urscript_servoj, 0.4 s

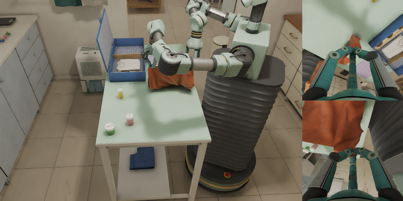R joints 105 5 -82 119 128 -91 -36, 303 110 1082, -1 27 -96, -100 1 2, 3, tips 0 -6 148, 9 7 148, -9 7 148. L joints 102 40 -88 101 135 -116 -70, 516 199 1069, 9 -1 -100, 98 17 9, 1, tips 0 9 148, 8 -4 149, -7 -4 149. Torso joints 377. Base. Camera 55 1318 1855, 29 -69 -66, -92 -38 -1
servoj([1.8246, 0.0888, -1.4269, 2.0806, 2.2346, -1.5932, -0.6312]) # right
rq_move(250) # right
set_thumb([0.000, -0.006, 0.148]) # right
set_index([0.009, 0.007, 0.148]) # right
set_middle([-0.009, 0.007, 0.148]) # right
servoj([1.7781, 0.6960, -1.5351, 1.7617, 2.3549, -2.0306, -1.2177]) # left
rq_move(253) # left
set_thumb([0.000, 0.009, 0.148]) # left
set_index([0.008, -0.004, 0.149]) # left
set_middle([-0.007, -0.004, 0.149]) # left
set_torso([0.377])
set_base([0.000, 0.000, 0.0000])

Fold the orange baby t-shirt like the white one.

servoj([1.6837, 0.0015, -1.4316, 2.0308, 2.0749, -1.5379, -0.6225]) # right
rq_move(255) # right
set_thumb([0.000, 0.006, 0.142]) # right
set_index([-0.003, -0.002, 0.141]) # right
set_middle([0.003, -0.002, 0.141]) # right
servoj([1.7193, 0.7999, -1.5369, 1.7992, 2.3157, -2.0390, -1.2868]) # left
rq_move(255) # left
set_thumb([0.000, -0.003, 0.142]) # left
set_index([-0.006, 0.004, 0.140]) # left
set_middle([0.009, 0.006, 0.140]) # left
set_base([0.000, 0.000, -0.0002])
